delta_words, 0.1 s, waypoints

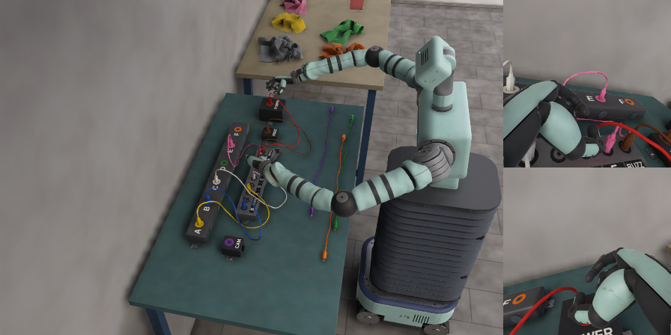R 22 1289 1830, -58 50 -64, -75 -4 65, 11, tips 16 23 90, 16 55 92, 6 37 56. L -46 1318 1447, 12 44 89, 99 3 -15, 10, tips 15 -23 89, 15 -54 91, 6 -38 53. Base. Camera 2275, -4 69 72, 100 5 0

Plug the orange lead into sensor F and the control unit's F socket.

R right 32 up 29 away 26 tipaway 10 ccw 2 tipright 5 open 1t499500500i498501500m499500506 L left 2 up 46 near 47 tipnear 12 tipleft 2 open 1t499500501i499498500m499501508 B500499500
